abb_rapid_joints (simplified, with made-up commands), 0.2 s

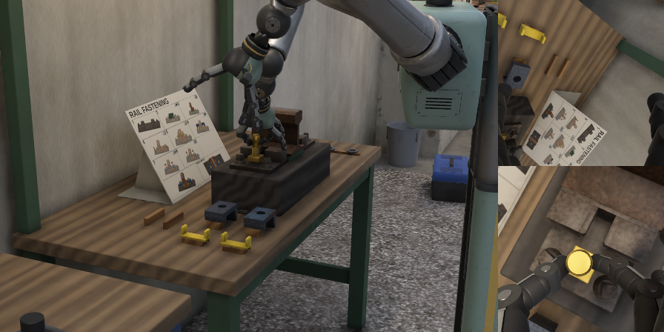R joints 116 -1 -136 102 -76 11 -15, 516 -187 191, 14 -56 -82, -97 -26 1, 15, tips 0 -18 144, 23 78 145, 0 15 145, -23 78 145. L joints 138 43 -120 128 -63 -5 5, 551 177 379, 57 -7 -82, 81 23 54, 126, tips 0 75 145, 23 -102 129, 0 -74 147, -23 -103 129. Torso joints 730. Base. Camera 197 1828 752, 16 -94 -30, -99 -17 0
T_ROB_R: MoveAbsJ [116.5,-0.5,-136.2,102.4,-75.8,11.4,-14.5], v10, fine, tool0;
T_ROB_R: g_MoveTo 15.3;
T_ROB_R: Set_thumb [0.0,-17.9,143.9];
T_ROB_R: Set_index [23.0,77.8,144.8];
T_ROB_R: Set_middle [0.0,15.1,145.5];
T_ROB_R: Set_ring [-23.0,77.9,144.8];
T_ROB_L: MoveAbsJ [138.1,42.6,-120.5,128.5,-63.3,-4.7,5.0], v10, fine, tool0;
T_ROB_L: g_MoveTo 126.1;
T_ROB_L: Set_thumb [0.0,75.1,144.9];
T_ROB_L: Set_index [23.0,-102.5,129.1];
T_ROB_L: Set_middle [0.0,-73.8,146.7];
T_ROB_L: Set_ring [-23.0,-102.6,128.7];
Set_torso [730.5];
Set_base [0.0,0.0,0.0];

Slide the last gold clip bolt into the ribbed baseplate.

T_ROB_R: MoveAbsJ [116.0,-0.5,-136.3,102.4,-75.6,10.9,-14.3], v30, fine, tool0;
T_ROB_R: g_MoveTo 0.4;
T_ROB_R: Set_thumb [0.0,-4.0,138.3];
T_ROB_R: Set_middle [0.0,-7.4,135.2];
T_ROB_R: Set_ring [-23.0,77.6,144.9];
T_ROB_L: MoveAbsJ [138.2,42.7,-120.5,128.6,-63.3,-4.7,5.1], v10, fine, tool0;
T_ROB_L: Set_thumb [0.0,75.5,144.8];
T_ROB_L: Set_index [23.0,-102.5,129.0];
T_ROB_L: Set_middle [0.0,-74.2,146.6];
T_ROB_L: Set_ring [-23.0,-102.7,128.6];
Set_base [0.1,-0.2,0.0];
